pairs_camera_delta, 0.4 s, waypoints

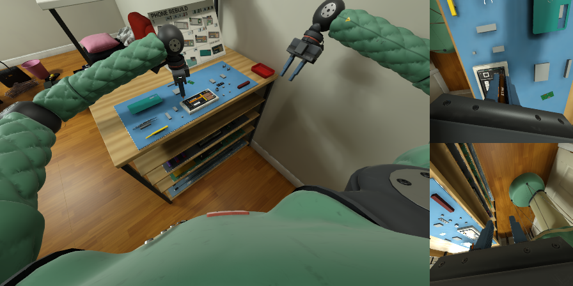R 306 -286 608, -40 73 55, 62 66 -43, 34. L -150 -235 663, 0 55 83, -28 -80 53, 12. Base. Camera 506, 0 -55 -83

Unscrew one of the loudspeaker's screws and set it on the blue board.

R: position x=+0 y=+0 z=+1 | L: position x=+0 y=-1 z=-2 rotation rx=-0.2 ry=+12.0 rz=+17.4 grip=-12 | base forward=+0 left=+1 turn_left=+0.0
